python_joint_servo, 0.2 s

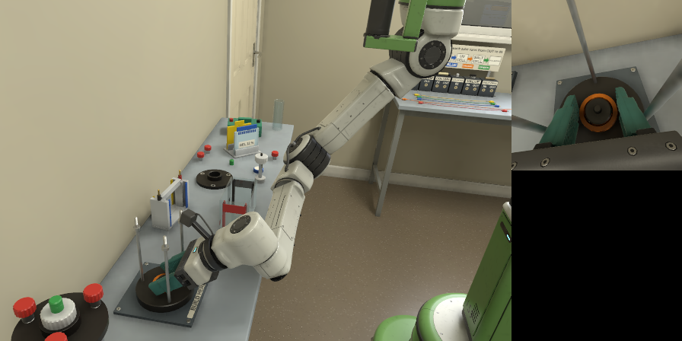R joints -23 43 -80 70 -11 -82 -86, 786 483 45, 80 8 -60, 10 -100 0, 51. Torso joints 547. Base. Camera 474 1025 619, 20 -86 -46, -97 -26 5
arm.servo_j([-0.402, 0.753, -1.391, 1.214, -0.192, -1.431, -1.499])
arm.gripper.move(0.051)
torso.move(0.547)
base.move(0.000, 0.000, 0.000)

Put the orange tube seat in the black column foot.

arm.servo_j([-0.386, 0.720, -1.395, 1.333, -0.222, -1.531, -1.518])
